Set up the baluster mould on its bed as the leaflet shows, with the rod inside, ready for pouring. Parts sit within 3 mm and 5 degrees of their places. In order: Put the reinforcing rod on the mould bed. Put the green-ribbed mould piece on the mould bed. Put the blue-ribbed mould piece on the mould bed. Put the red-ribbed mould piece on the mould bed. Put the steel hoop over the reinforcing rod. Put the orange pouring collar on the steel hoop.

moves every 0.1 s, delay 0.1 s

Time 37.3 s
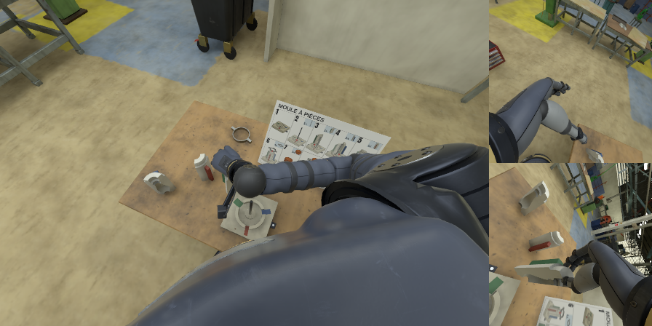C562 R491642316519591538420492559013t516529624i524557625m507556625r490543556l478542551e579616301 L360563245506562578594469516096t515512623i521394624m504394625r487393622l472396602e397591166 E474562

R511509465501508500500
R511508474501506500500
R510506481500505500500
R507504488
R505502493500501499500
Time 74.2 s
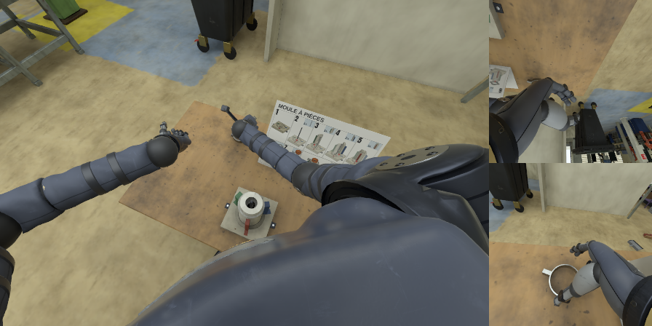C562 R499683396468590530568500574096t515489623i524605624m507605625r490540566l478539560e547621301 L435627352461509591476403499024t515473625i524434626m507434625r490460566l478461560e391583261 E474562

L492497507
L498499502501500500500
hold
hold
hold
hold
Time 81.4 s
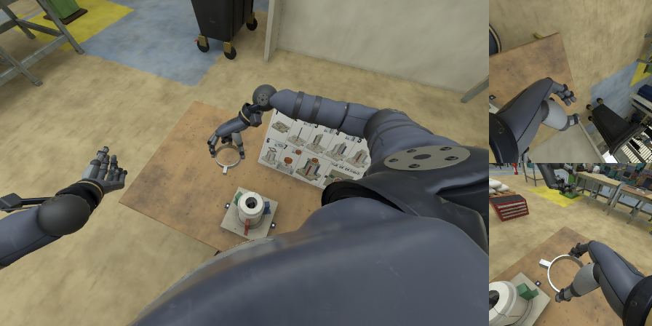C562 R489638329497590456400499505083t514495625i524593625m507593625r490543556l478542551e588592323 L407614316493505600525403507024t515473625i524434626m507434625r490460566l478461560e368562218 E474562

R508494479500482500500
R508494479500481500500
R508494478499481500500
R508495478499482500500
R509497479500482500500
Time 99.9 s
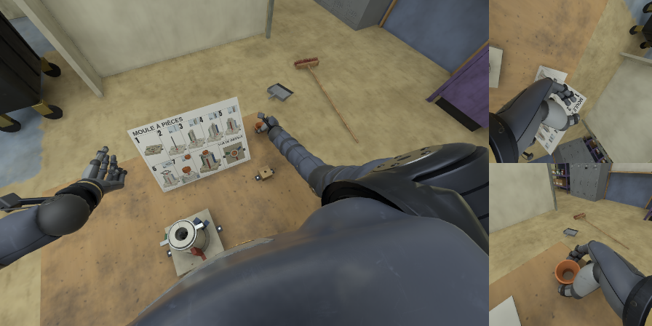C562 R523693405449579535556499583053t515509625i523576626m507579626r490540567l478539559e559622300 L407614316493505600525403507024t515473625i524434626m507434625r490460566l478461560e368562218 E474562

Rt500512499i500497499m499495499r500500497l501500498
Rt501517498i500495498m499492498
Rt501515499i499493499r500500497l501501497
Rt501515499i499491499m500491498r500500497
Rr500500497l501500498
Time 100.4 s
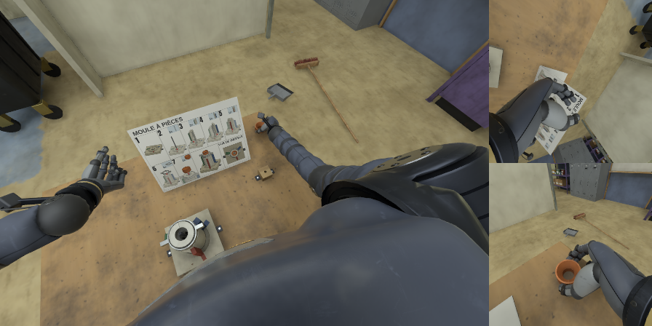C562 R524693405450579535556499583049t515512624i524576625m506577625r490540563l479540557e559622300 L407614316493505600525403507024t515473625i524434626m507434625r490460566l478461560e368562218 E474562

Rr500500497l500500498
Rt501516498r500500497l500500498
hold
R500498500m500493498r500501497l500501498
R500490500500499500500
R500480499500498500500
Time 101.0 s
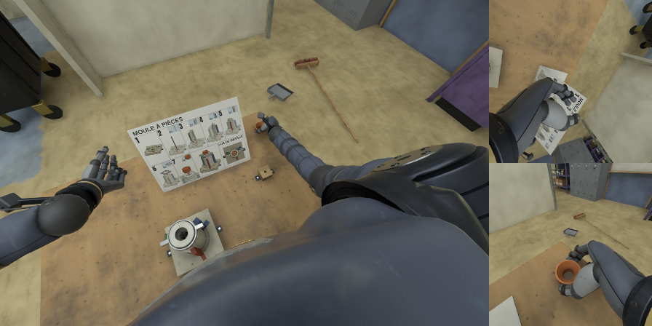C562 R523693405449579535556499583049t515512624i524575625m506576625r490541558l479541553e560622299 L407614316493505600525403507024t515473625i524434626m507434625r490460566l478461560e368561218 E474562

R500470496500495500500r499501498l500501498e532495498
R500463492499491499500
R497458485499487499500
R495457479499483498500
R494462474499481498500
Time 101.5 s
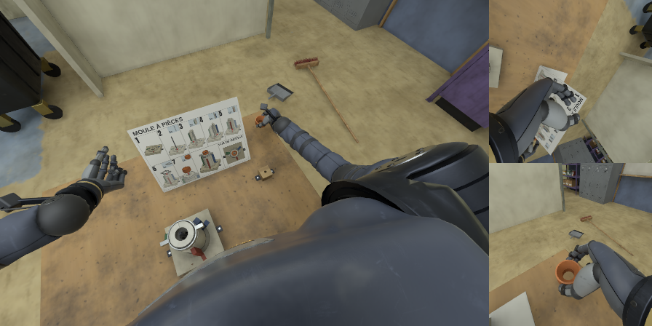C562 R522674400446580526543499590049t515512624i524575625m506576625r490542556l478542551e582616298 L406614316493505600525403507024t515473625i524434626m507434625r490460566l478461560e368562218 E474562

R494467471499481498500
R493471469499481498500
R493474468499481498500e536466509
R492477467499481498500
R490479466500481498500
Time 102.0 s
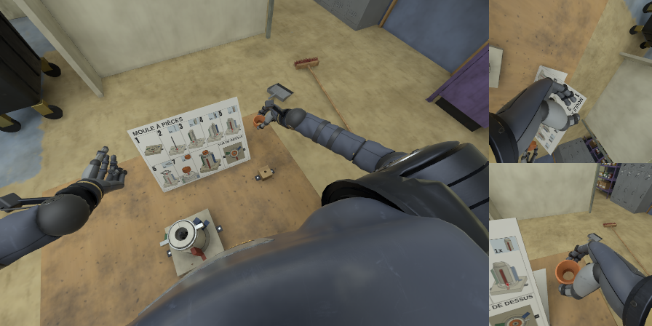C562 R519658383445583506509499600049t515512624i524575625m506576625r490542556l478542551e602600301 L407614316493505600525403507024t515473625i524434626m507434625r490460566l478461560e368562218 E474562

R488481464500481498500
R487482463500481499500
R485483462500481499500
R483484460500481498500
R481485459500481498500
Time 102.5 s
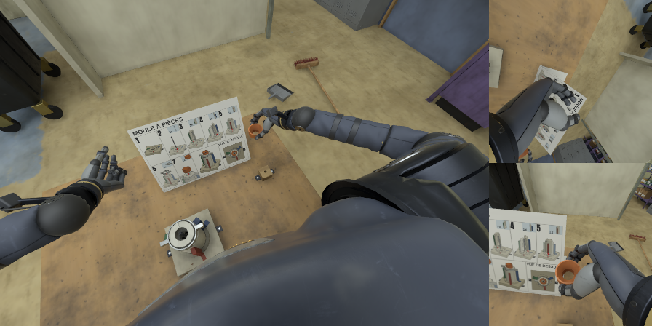C562 R512648362449585487474499596049t515512624i524575625m506576625r490542556l478542551e610587304 L407614316493505600525403507024t515473625i524434626m507434625r490460566l478461560e368562218 E474562

R479487458501481498500
R477488456501482498500
R475489455501482498500
R473490455501482499500
R473491455501483499500
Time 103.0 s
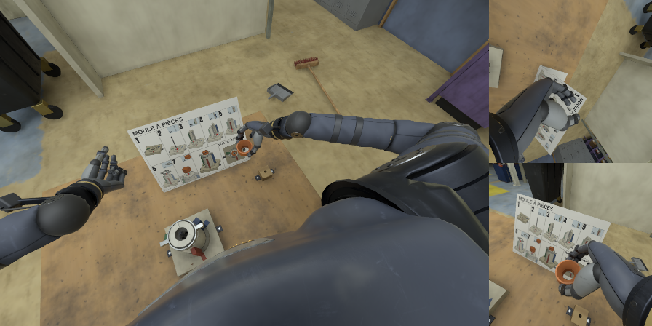C562 R500642337460587472442499582049t515512624i524575625m506576625r490542556l478542551e609587307 L407614316493505600525403507024t515473625i524434626m507434625r490460566l478461560e368562218 E474562

R472492455501484499500
R471493456501484499500
R471494456501484499500
R470495456501485499500
R469495456501485499500
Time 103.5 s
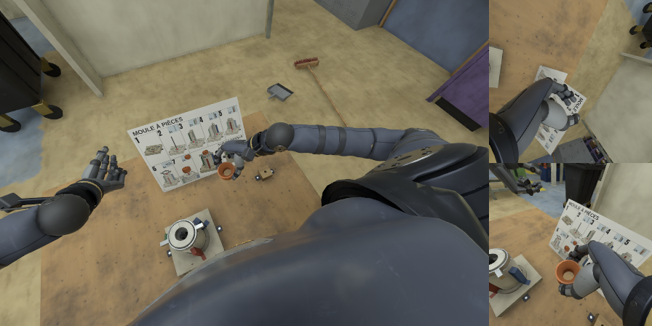C562 R484638312472589464420499560049t515512624i524575625m506576625r490542556l478542551e596598310 L407614316493505600525403507024t515473625i524434626m507434625r490460566l478461560e368562218 E474562

R469496457502485499500t502516499r500501500e462522508
R469497457502485499500
R468498457502485499500
R468499458501486499500
R469500459501486500500
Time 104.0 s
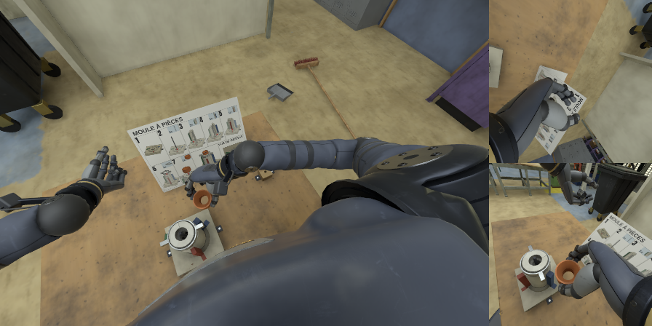C562 R467637288485591461406500535049t515512625i524575625m506576625r490543556l478542551e573610313 L407614316493505600525403507024t515473625i524434626m507434625r490460566l478461560e368562218 E474562

R472502463502486500500
R476503468502487500500
R482504477501489500500
R489506485500492500500
R495507492500495500500
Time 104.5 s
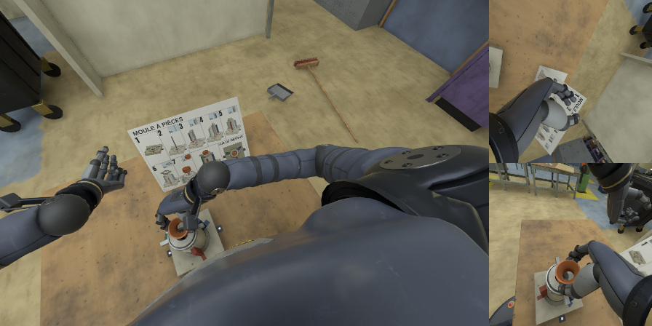C562 R455638271495592461401500512049t516512625i524575625m506576625r490543556l478542551e555615312 L407614316493505600525403507024t515473625i524434626m507434625r490460566l478461560e368562218 E474562

R498508496500497500500
R500509499
R500509500
R500506501
R500502500
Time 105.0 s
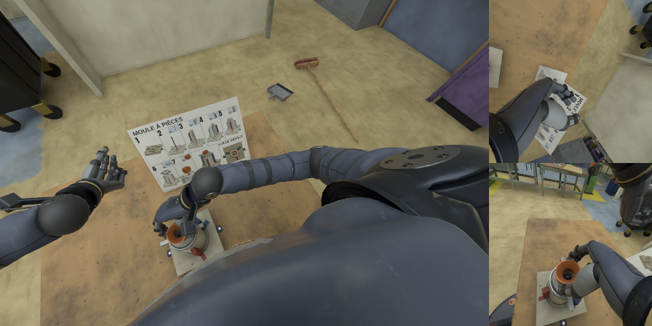C562 R454643269497592461400500508049t516512625i524575625m506576625r490543556l478542551e555615311 L407614316493505600525403507024t515473625i524434626m507434625r490460566l478461560e368562218 E474562

hold
hold
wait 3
R500501500501500500500
R500502500
R500503499501501500500
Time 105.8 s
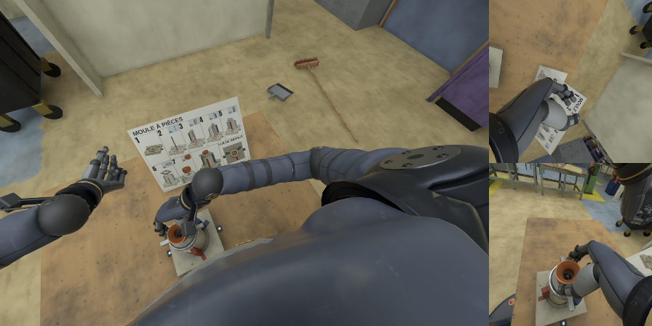C562 R454644269497592461400500508049t516512625i524575625m506576625r490543556l478542551e555616311 L407614316493505600525403507024t515473625i524434626m507434625r490460566l478461560e368562218 E474562

R500503499502501500500
R500503499
R500504500t500516498m501493499
R500504500
R500503500
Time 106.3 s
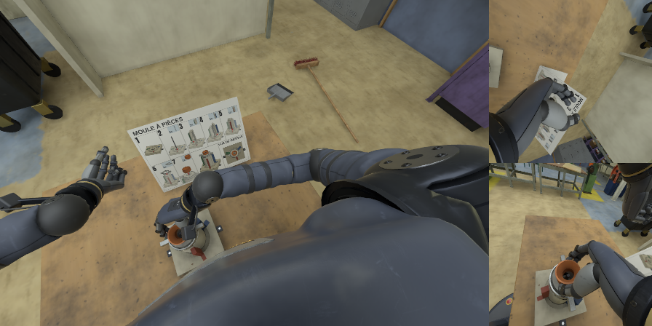C562 R454646269496593463400500509049t515512625i524575625m507576625r490543556l478542551e555616310 L407614316493505600525403507024t515473625i524434626m507434625r490460566l478461560e368562218 E474562

R500502499
R500502499499500500500
R500502500497500500500
R500502501496500500500
R500501502494500501500
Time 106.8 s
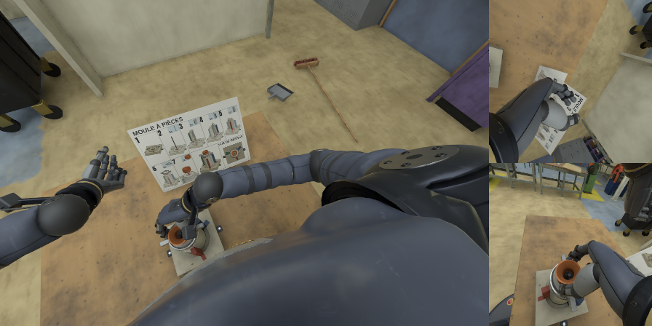C562 R453647269496592460400500509049t514512625i524575625m507577625r490543556l478542551e556616310 L407614316493505600525403507024t515473625i524434626m507434625r490460566l478461560e368562218 E474562

R501502503492500501500
R501503503490500501500t503516498m499492498
R500503504488500501500
R500504504489500501500
R500504503492500501500
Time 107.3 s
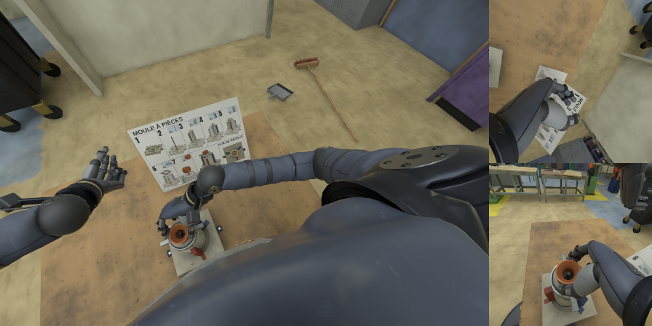C562 R454648270495583445400500509049t516512624i524575625m506576625r490543556l478542551e559615311 L407614316493505600525403507024t515473625i524434626m507434625r490460566l478461560e368562218 E474562

R501503502496501500500
R501502501
R500502500500500500500
hold
hold
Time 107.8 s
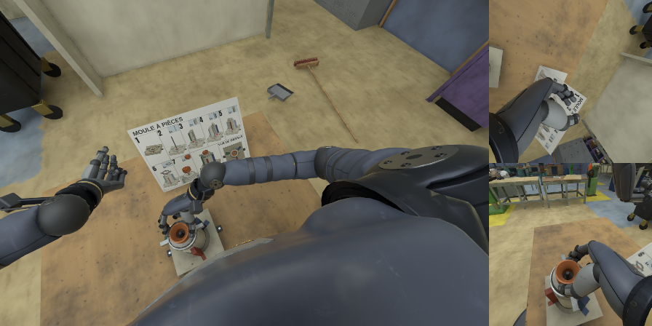C562 R453649271494580440400499509049t516511624i524575625m507576625r490543556l478542551e560615311 L406614316493505600525403507024t515473625i524434626m507434625r490460566l478461560e368562218 E474562

hold
R500500500500500500500t500516498m500493499
hold
hold
hold
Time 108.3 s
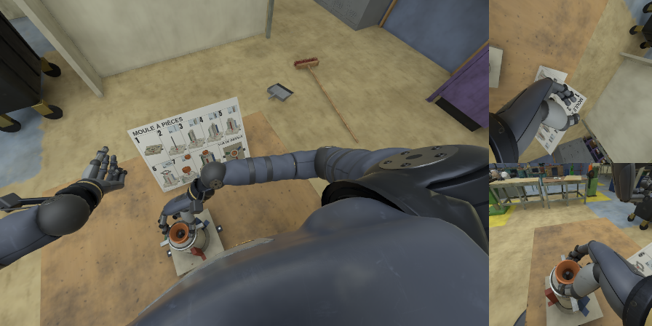C562 R453649271493580440400499509049t516511624i524575625m507576625r490543556l478542551e560615311 L407614316493505600525403507024t515473625i524434626m507434625r490460566l478461560e368562218 E474562

Rt500510499i499495499m500496499
Rt500502500i500499500m500499500
Rt500499500i500501500m500501500
Rt500498500i500503500m500503500
Rt500497500i500504500m500504500
Rt500495500i500509500m500509500r500499501l500499501
Ri500509500m499511500r500497503
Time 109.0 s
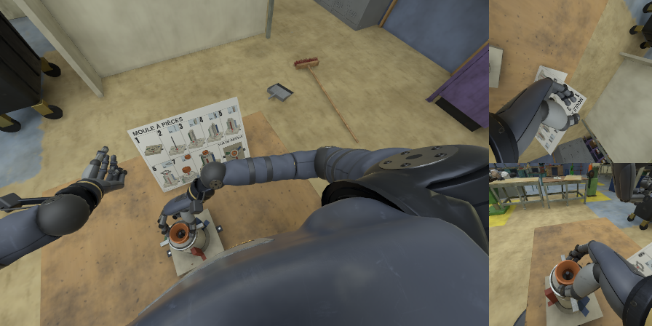C562 R453649271494580440400499509056t515508624i524579625m507579625r490543556l478542551e560615311 L407614316493505600525403507024t515473625i524434626m507434625r490460566l478461560e368562218 E474562

Rt500499500m499510500r500498506l501498505
Rt500501500m499504500r500499504l501499503
Rm500499500r500500503l500499503
Rr500500502l500499504
Rr500500502
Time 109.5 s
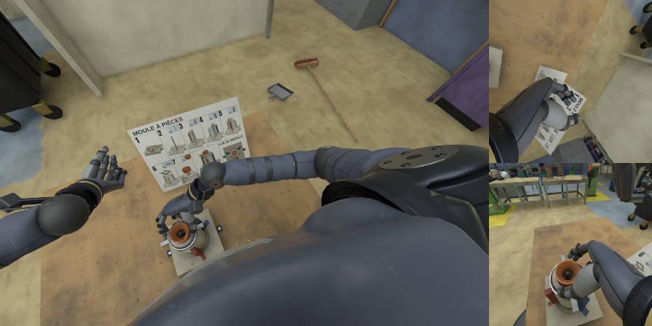C562 R453649271494580440400499509066t515506624i524587625m506588625r490540562l478540555e560615311 L407614316493505600525403507024t515473625i524434626m507434625r490460566l478461560e368562218 E474562

Rt500501500r500500502l501500504
Rr500500502
Rr500500502
Rr500500502
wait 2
R500493500500500499500
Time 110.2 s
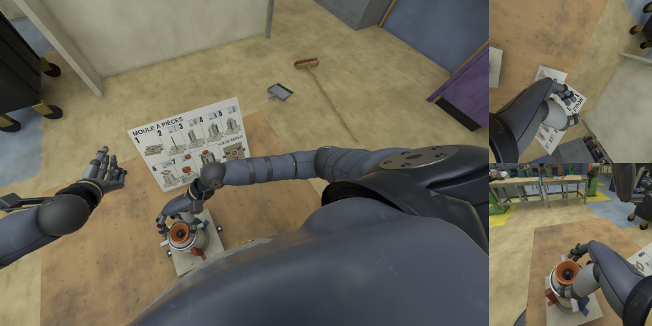C562 R453649271494580440400499509065t515507624i524587625m506587625r490540566l479539560e560615311 L407614316493505600525403507024t515473625i524434626m507434625r490460566l478461560e368562218 E474562

R501486500
R501482500
R503480502
R508475506
R515471510
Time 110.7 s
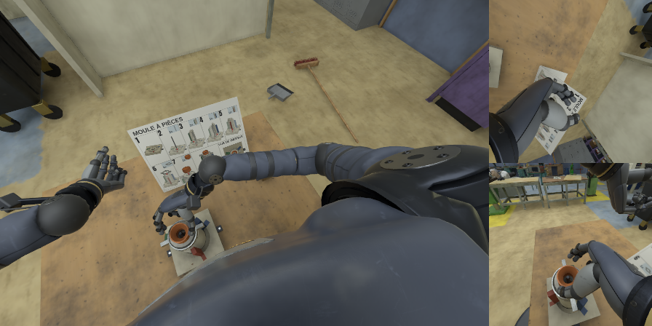C562 R455638272494580440400500510065t515507624i524587625m506587625r490540566l479539560e560613314 L407614316493505600525403507024t515473625i524434626m507434625r490460566l478461560e368562218 E474562

R521469515
R525468517
R524471516
R520476514
R514482510
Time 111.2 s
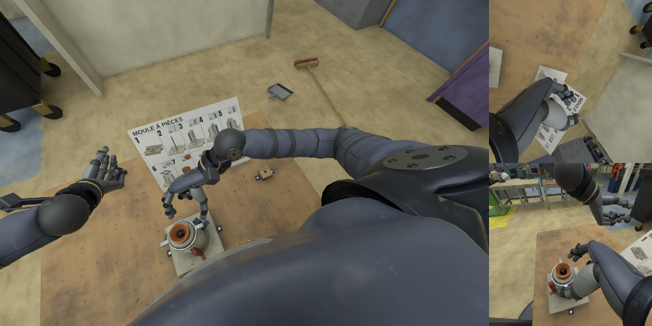C562 R467622280494580440400500510065t515507624i524587625m506587625r490540566l479539560e571604321 L406614316493505600525403507024t515473625i524434626m507434625r490460566l478461560e368562218 E474562

R510487507
R505493504
hold
hold
hold
